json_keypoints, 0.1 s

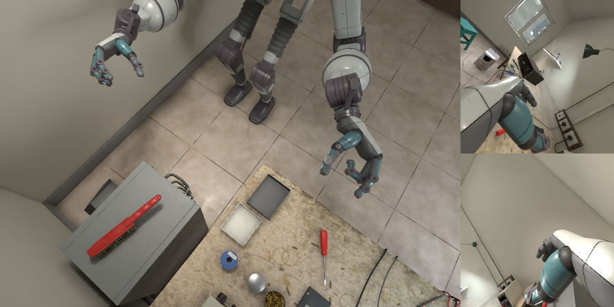R 660 -78 395, 34 94 -7, 87 -28 41, 77, tips 21 9 153, 30 106 155, 6 107 154. L 562 607 459, 99 6 -11, 7 -100 7, 50, tips 22 -9 153, 21 -103 155, 8 -55 93. Camera 903 507 1146, -30 -21 -93, -62 78 2
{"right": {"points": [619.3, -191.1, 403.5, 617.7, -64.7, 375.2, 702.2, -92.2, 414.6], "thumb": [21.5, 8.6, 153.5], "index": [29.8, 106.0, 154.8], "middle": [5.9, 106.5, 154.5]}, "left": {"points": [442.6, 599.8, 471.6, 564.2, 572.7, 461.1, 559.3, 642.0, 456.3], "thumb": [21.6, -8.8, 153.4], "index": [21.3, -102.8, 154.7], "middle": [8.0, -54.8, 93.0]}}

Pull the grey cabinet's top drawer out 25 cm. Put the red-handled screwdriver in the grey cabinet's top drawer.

{"right": {"points": [613.8, -157.5, 373.0, 624.3, -37.8, 334.1, 691.1, -57.7, 369.8], "thumb": [21.5, 18.6, 153.5], "index": [29.8, 95.0, 154.8], "middle": [5.9, 94.5, 154.5]}, "left": {"points": [462.5, 615.8, 463.0, 583.2, 603.5, 441.1, 574.9, 659.0, 436.8], "thumb": [21.6, -18.8, 153.4], "index": [22.3, -91.8, 154.7], "middle": [8.0, -54.8, 92.9]}}
